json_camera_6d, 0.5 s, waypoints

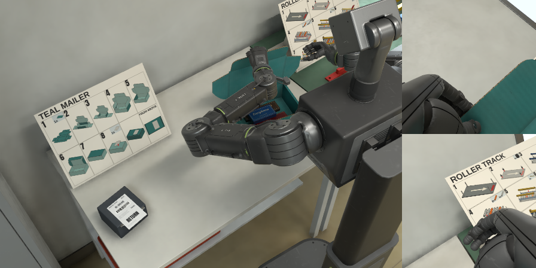R 401 -306 1803, -85 20 48, 18 -76 63, 40, tips 13 13 104, 17 65 106, 3 66 105, -11 66 102, -23 68 92. L 204 -275 1677, -5 -14 99, 10 98 15, 0, tips 14 -35 103, 17 -46 105, 4 -43 104, -10 -41 101, -23 -43 92. Base. Camera 1391, -5 -65 -76
{"right": {"position": [0.401, -0.306, 1.803], "rotation": [-0.494, -0.621, -0.608, 0.178, -0.757, 0.629], "gripper": 0.040, "thumb": [0.013, 0.013, 0.104], "index": [0.017, 0.065, 0.106], "middle": [0.003, 0.066, 0.105], "ring": [-0.011, 0.066, 0.102], "little": [-0.023, 0.068, 0.092]}, "left": {"position": [0.204, -0.275, 1.677], "rotation": [0.994, -0.107, 0.037, 0.101, 0.984, 0.147], "gripper": 0.000, "thumb": [0.014, -0.035, 0.103], "index": [0.017, -0.046, 0.105], "middle": [0.004, -0.043, 0.104], "ring": [-0.010, -0.041, 0.101], "little": [-0.023, -0.043, 0.092]}, "base": [0.000, 0.000, 0.000]}

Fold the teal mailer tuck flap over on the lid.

{"right": {"position": [0.401, -0.306, 1.804], "rotation": [-0.494, -0.622, -0.607, 0.178, -0.756, 0.630], "gripper": 0.040, "thumb": [0.013, 0.013, 0.104], "index": [0.017, 0.065, 0.106], "middle": [0.003, 0.066, 0.105], "ring": [-0.011, 0.066, 0.102], "little": [-0.023, 0.068, 0.092]}, "left": {"position": [0.214, -0.233, 1.693], "rotation": [0.993, -0.115, 0.029, 0.082, 0.844, 0.529], "gripper": 0.000, "thumb": [0.019, -0.070, 0.078], "index": [0.016, -0.024, 0.092], "middle": [0.004, -0.033, 0.098], "ring": [-0.010, -0.038, 0.100], "little": [-0.022, -0.040, 0.091]}, "base": [0.000, 0.000, 0.000]}
